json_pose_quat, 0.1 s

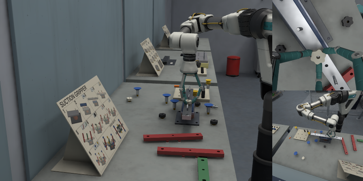R 289 -279 120, 0 0 -100, -4 100 0, 28, tips 0 -20 198, 20 8 199, -15 13 198. Base. Camera 907 1117 603, -24 -93 -27, -97 25 0
{"arm": {"position": [0.289, -0.279, 0.120], "rotation": [0.000, 0.021, -1.000, 0.001], "gripper": 0.028, "thumb": [0.000, -0.020, 0.198], "index": [0.020, 0.008, 0.199], "middle": [-0.015, 0.013, 0.198]}, "base": [0.000, 0.000, 0.000]}

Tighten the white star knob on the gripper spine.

{"arm": {"position": [0.287, -0.279, 0.121], "rotation": [0.001, -0.073, -0.997, 0.001], "gripper": 0.013, "thumb": [0.000, 0.001, 0.190], "index": [-0.014, 0.000, 0.186], "middle": [0.005, -0.012, 0.186]}}
